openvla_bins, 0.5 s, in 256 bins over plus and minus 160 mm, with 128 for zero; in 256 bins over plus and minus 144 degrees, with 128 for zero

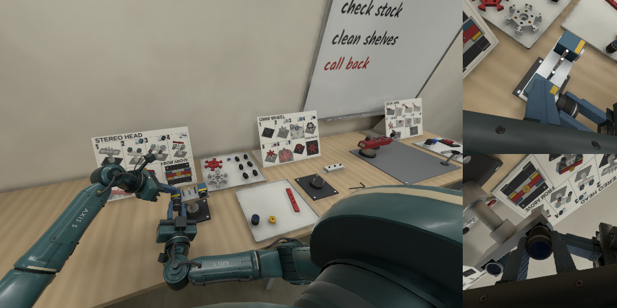R -197 186 554, -30 -54 79, -86 -21 -47, 30. L -219 134 574, 52 35 77, 64 44 -63, 0. Base. Camera 593, 0 -83 -56

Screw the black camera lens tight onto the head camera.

128 127 128 115 104 163 92 128 128 128 128 128 128 1 128 128 128
